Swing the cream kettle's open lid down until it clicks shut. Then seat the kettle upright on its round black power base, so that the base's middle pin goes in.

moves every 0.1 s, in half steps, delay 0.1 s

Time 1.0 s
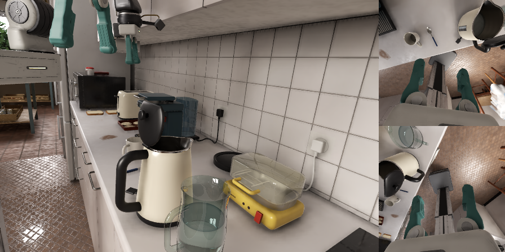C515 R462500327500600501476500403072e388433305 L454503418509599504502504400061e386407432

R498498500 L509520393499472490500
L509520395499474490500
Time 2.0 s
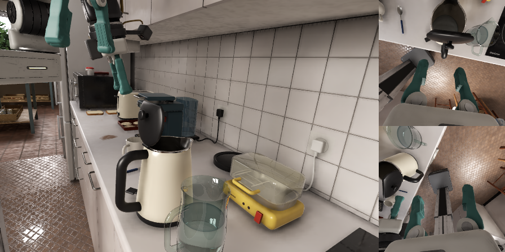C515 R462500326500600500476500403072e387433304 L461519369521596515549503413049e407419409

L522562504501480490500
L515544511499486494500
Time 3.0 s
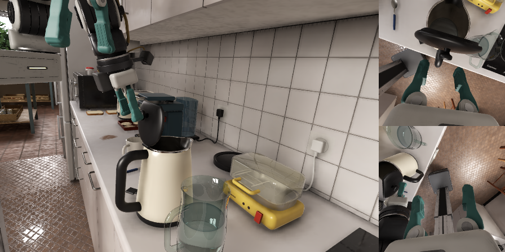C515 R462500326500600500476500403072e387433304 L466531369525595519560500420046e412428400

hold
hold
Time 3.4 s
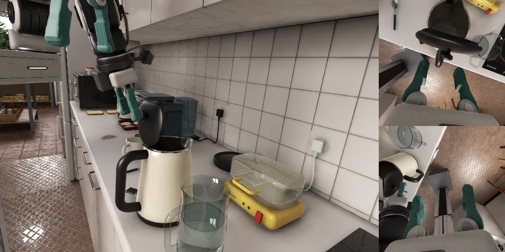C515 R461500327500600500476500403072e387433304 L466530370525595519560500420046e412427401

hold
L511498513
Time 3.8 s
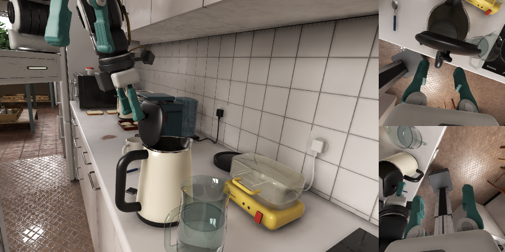C515 R461500327500600500476500403072e387433305 L467530371525595519560500420046e413427401

L550502542
L554508546
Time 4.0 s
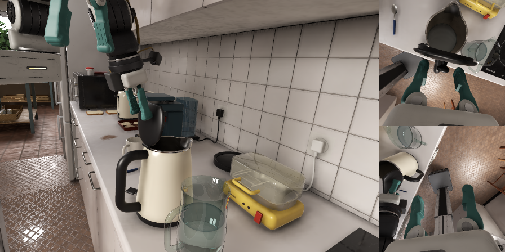C515 R461500327500600500476500403072e387433305 L472531374525595519560500420046e414428402

L556516545
L554530546
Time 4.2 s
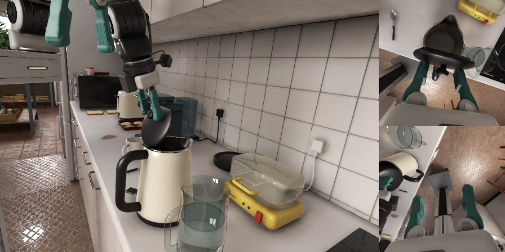C515 R461500327500600500476500403072e387433305 L477532378524595519560500420046e417429404

L552542546
L543550538
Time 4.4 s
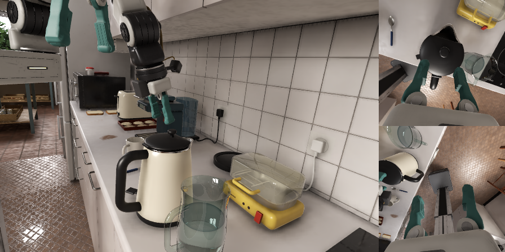C515 R461500327500600500476500403072e387433305 L483535383524595519560501420046e421432405

L533552529
L518548519
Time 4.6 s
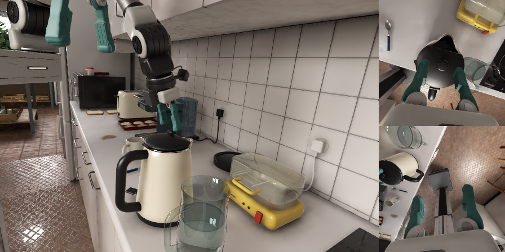C515 R461500327500600500476500403072e387433305 L488541386524595519561501420046e425436406

L507540509
L500530502
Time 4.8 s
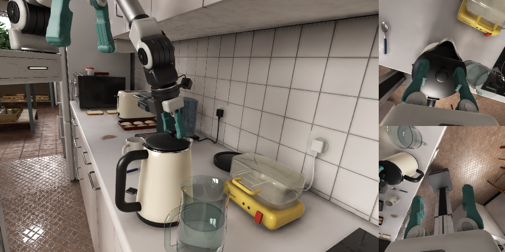C515 R462500327500600500476500403072e387433305 L490546388524595519561501420046e427440405

L498526500e512522501
hold
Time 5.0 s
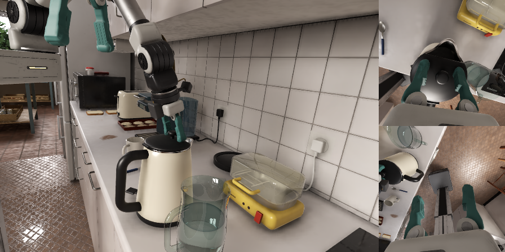C515 R461499327500600500476500403072e387432305 L490547388525595519561499420045e428442405

L498524502
hold
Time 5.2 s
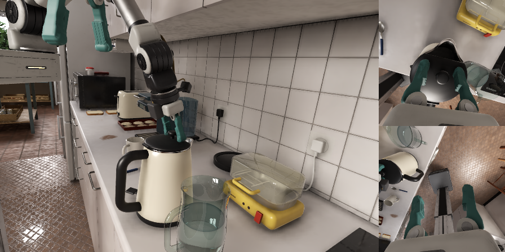C515 R461499327500600500476500403072e387433305 L490547388526595518561499420045e429443406

hold
L498502502
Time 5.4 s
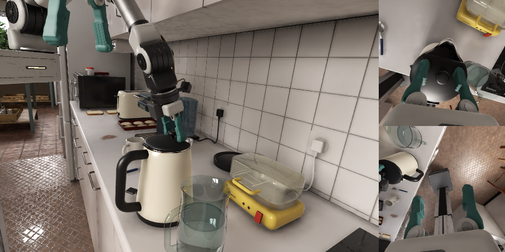C515 R461500327500600500476500403072e387433305 L490547388526595518561499420045e429443406

L494484499
L479476486506500496500
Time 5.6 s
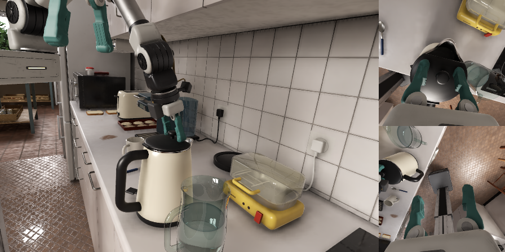C515 R461500327500600500476500403072e387433305 L490547388525595518560499420046e429442406

L457474472509500489500
L436484459513500483500
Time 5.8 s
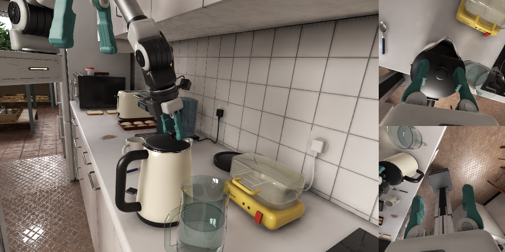C515 R462500327499600500476500403072e387433305 L488545386527594520561500420046e427440405

L430492454514500481500
L432500452516500481500
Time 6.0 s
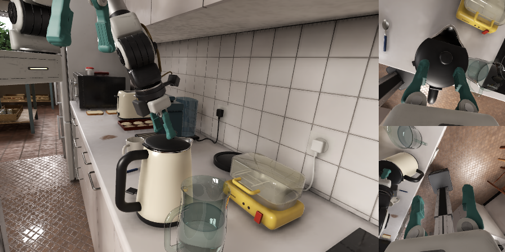C515 R461500327500600500476500403072e387433305 L481544382533591524560500420046e421438399

R500500500 L440506457515500483497
L457520468511500487500
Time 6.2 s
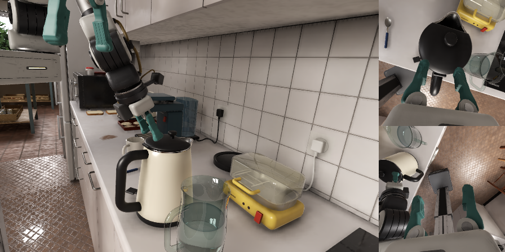C515 R461499327500600500476500403072e387433305 L475544377539588529560500420046e415438392

L472534480507500491494
L488552495504500496500
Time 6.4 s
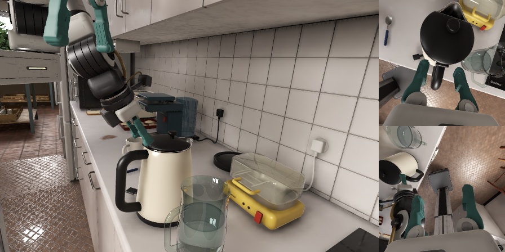C515 R461500326500600500476500403072e387433305 L471546373542585532560500420046e410439387

L496562504
L503562508500500500497
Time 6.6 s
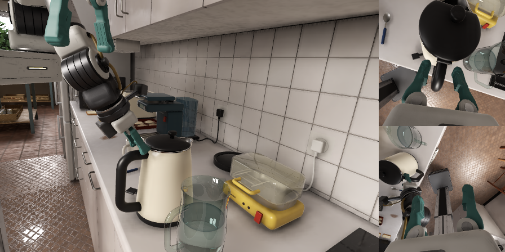C515 R461500327500600500476500403072e387433305 L470552373543584533561501420040e409444383

L505554508498500500496
L505540508
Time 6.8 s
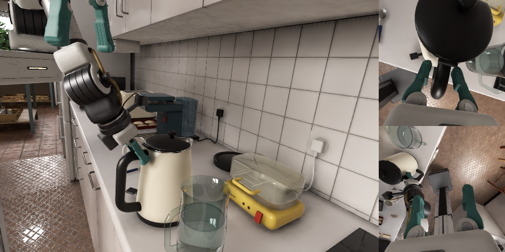C515 R461500327500600500476500403072e387433305 L471558373543584534561501421036e411449381

L503530508
L503516506500502498500
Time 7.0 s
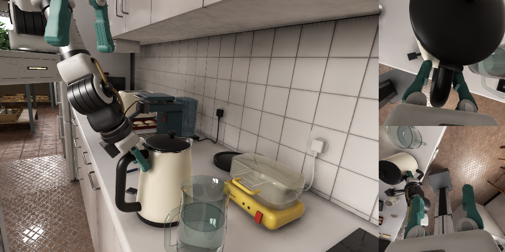C515 R461500327500600500476500403072e387433305 L471562374543584533561500421036e412453380

hold
hold
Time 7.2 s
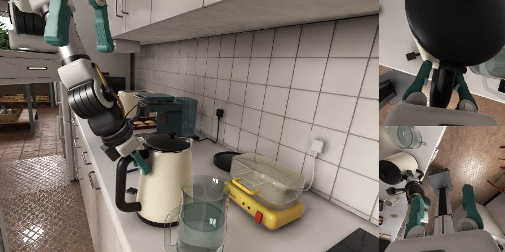C515 R461500327500600500476500403072e387433305 L472564374544584533560500420036e412455379

hold
hold
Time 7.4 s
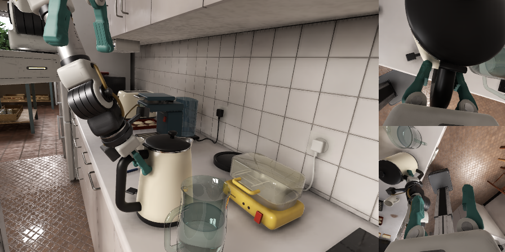C515 R461500327500600500476500403072e387433305 L472564374544584533560500420036e412455379

hold
R498498504 L498498504500500500464
hold
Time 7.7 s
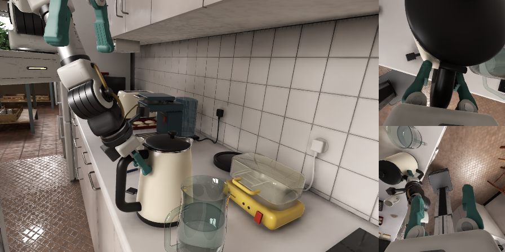C515 R461500327500600500476500403072e387433305 L472564374544584533560500420036e412455379

hold
hold
